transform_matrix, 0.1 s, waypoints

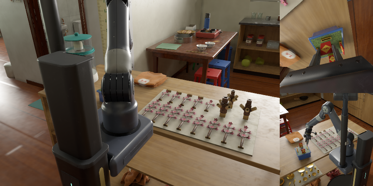R 450 283 937, 5 26 -96, -98 19 0, 39. Base. Camera -543 -474 1449, 76 48 -44, 52 -85 -3
matrix: -0.182 -0.982 0.052 0.450 -0.948 0.189 0.257 0.283 -0.263 -0.002 -0.965 0.937; gripper: 0.039
base: 0.000 0.000 0.000

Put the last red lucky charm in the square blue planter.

matrix: -0.182 -0.982 0.050 0.448 -0.947 0.189 0.260 0.286 -0.265 0.000 -0.964 0.936; gripper: 0.029
base: 0.001 0.000 0.000
